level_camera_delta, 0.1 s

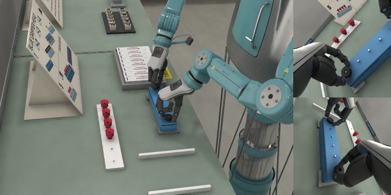R 58 747 1247, 0 100 0, -47 0 -88, 11, tips 16 29 124, 16 65 125, 6 45 62. L 92 748 1059, 0 100 -1, 100 0 8, 6, tips -1 -33 124, 31 -64 125, 7 -45 69. Base. Camera 805, 2 54 84, 100 -3 0

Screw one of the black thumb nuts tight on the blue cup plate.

R500501500500500500489t500511497i502487496m500500500 L500500500500500500510t514508500i487493500m500500499
